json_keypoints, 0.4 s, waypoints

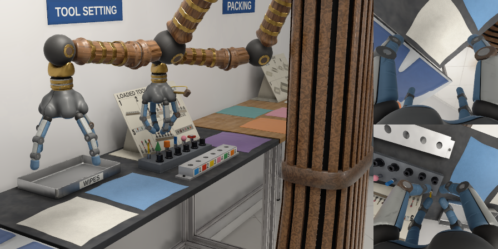R 528 12 165, 0 0 -100, 50 87 0, 35, tips 0 -29 177, 25 0 176, 0 25 176, -25 0 176. L 438 570 231, 0 0 -100, 0 -100 0, 195, tips 0 110 179, 110 0 179, 0 -110 179, -110 0 179. Base. Camera -584 1523 648, 53 -81 -24, -84 -55 0
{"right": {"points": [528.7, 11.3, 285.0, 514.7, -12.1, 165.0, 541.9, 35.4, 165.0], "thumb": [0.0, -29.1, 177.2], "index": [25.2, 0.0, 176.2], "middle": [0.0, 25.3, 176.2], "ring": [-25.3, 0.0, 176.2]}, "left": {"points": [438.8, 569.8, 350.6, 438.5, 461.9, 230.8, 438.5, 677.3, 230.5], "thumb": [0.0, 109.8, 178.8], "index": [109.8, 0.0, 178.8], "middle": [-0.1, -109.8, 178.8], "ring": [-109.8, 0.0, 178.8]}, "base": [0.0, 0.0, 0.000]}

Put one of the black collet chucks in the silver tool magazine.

{"right": {"points": [532.7, 8.0, 238.4, 509.4, -14.0, 118.4, 555.5, 30.1, 118.3], "thumb": [0.0, -32.1, 179.2], "index": [31.5, 0.0, 178.7], "middle": [0.0, 31.5, 178.7], "ring": [-31.5, 0.0, 178.7]}, "left": {"points": [438.6, 569.7, 350.7, 438.4, 461.9, 230.8, 438.4, 677.3, 230.6]}}
